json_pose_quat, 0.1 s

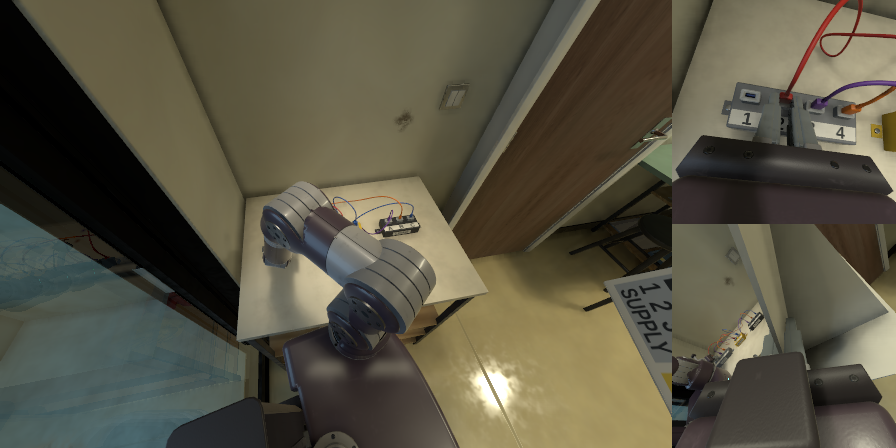R 466 -268 332, 43 88 -22, 72 -48 -49, 7. L -41 576 69, 11 73 -67, 99 -16 -1, 14. Base. Head 70 52. Camera -33 68 744, 21 58 -79, 94 -34 0
{"right": {"position": [0.466, -0.268, 0.332], "rotation": [0.458, -0.748, -0.224, -0.426], "gripper": 0.007}, "left": {"position": [-0.041, 0.576, 0.069], "rotation": [0.265, -0.698, -0.591, -0.306], "gripper": 0.014}, "base": [0.000, 0.000, 0.000], "head": [1.221, 0.907]}

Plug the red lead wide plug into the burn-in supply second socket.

{"right": {"position": [0.466, -0.267, 0.333], "rotation": [0.461, -0.743, -0.224, -0.430], "gripper": 0.000}, "left": {"position": [-0.041, 0.577, 0.059], "rotation": [0.261, -0.699, -0.593, -0.303], "gripper": 0.000}, "head": [1.219, 0.908]}
